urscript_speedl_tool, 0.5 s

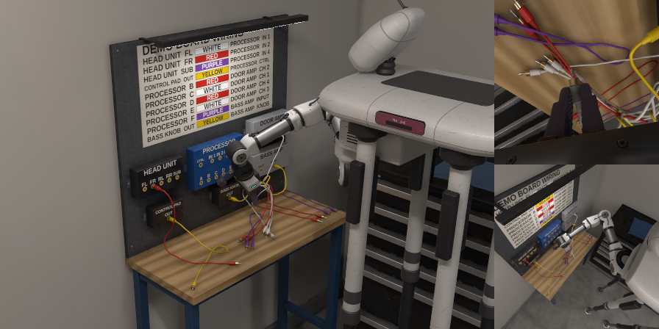R 26 985 2096, 26 92 30, -48 -15 87, 11. Camera 1117, 0 38 93, 100 0 0

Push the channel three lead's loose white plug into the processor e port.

speedl(in_tool([-0.041, -0.005, -0.141, 0.27, 0.76, 1.17]), a=5)
rq_move(255)
